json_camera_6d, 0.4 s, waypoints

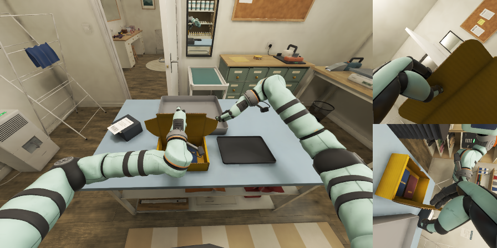R 152 -34 548, -55 20 81, -64 52 -56, 33, tips 13 18 104, 17 62 105, 3 64 105. L -21 -33 504, -3 -22 97, 1 97 22, 0, tips 13 -38 102, 18 -46 105, 4 -47 106. Base. Head -5 34. Camera 555, 1 -74 -68
{"right": {"position": [0.152, -0.034, 0.548], "rotation": [0.538, 0.828, 0.156, -0.641, 0.523, -0.562], "gripper": 0.033, "thumb": [0.013, 0.018, 0.104], "index": [0.017, 0.062, 0.105], "middle": [0.003, 0.064, 0.105]}, "left": {"position": [-0.021, -0.033, 0.504], "rotation": [1.000, -0.013, 0.026, 0.007, 0.975, 0.223], "gripper": 0.000, "thumb": [0.013, -0.038, 0.102], "index": [0.018, -0.046, 0.105], "middle": [0.004, -0.047, 0.106]}, "base": [0.000, 0.000, 0.000], "head": [-0.088, 0.588]}

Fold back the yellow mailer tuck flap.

{"right": {"position": [0.153, -0.035, 0.550], "rotation": [0.539, 0.828, 0.154, -0.644, 0.524, -0.558], "gripper": 0.035, "thumb": [0.013, 0.015, 0.104], "index": [0.017, 0.063, 0.105], "middle": [0.003, 0.063, 0.105]}, "left": {"position": [-0.021, -0.009, 0.526], "rotation": [0.999, -0.007, 0.033, -0.010, 0.875, 0.483], "gripper": 0.000, "thumb": [0.017, -0.062, 0.088], "index": [0.016, -0.024, 0.093], "middle": [0.004, -0.033, 0.099]}, "base": [0.000, 0.000, 0.000], "head": [-0.087, 0.590]}
